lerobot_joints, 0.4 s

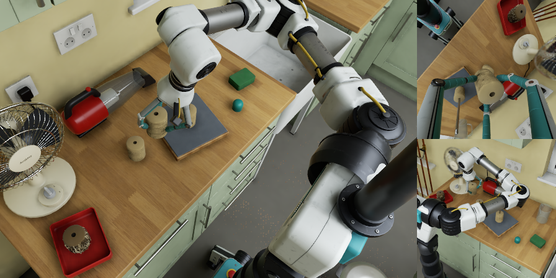R joints 91 35 -73 116 -100 99 -112, 464 -32 280, 32 7 -94, 93 18 33, 53, tips 0 -32 199, 29 17 199, -28 16 199. Torso joints 481. Camera 82 339 995, 28 -48 -83, -78 -61 9
{"j1.pos": 91.3, "j2.pos": 34.8, "j3.pos": -72.9, "j4.pos": 116.4, "j5.pos": -99.7, "j6.pos": 98.7, "j7.pos": -112.3, "grip.pos": 30, "thumb_x.pos": 0.0, "thumb_y.pos": -31.9, "thumb_z.pos": 198.7, "index_x.pos": 29.1, "index_y.pos": 16.8, "index_z.pos": 199.2, "middle_x.pos": -28.4, "middle_y.pos": 16.5, "middle_z.pos": 199.0, "t1.pos": 480.7}

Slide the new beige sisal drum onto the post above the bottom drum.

{"j1.pos": 97.0, "j2.pos": 48.2, "j3.pos": -72.7, "j4.pos": 113.7, "j5.pos": -93.8, "j6.pos": 99.8, "j7.pos": -120.0, "grip.pos": 22, "thumb_x.pos": 0.0, "thumb_y.pos": -19.8, "thumb_z.pos": 196.6, "index_x.pos": 12.6, "index_y.pos": 6.8, "index_z.pos": 194.9, "middle_x.pos": -12.6, "middle_y.pos": 8.1, "middle_z.pos": 195.0, "t1.pos": 479.1}
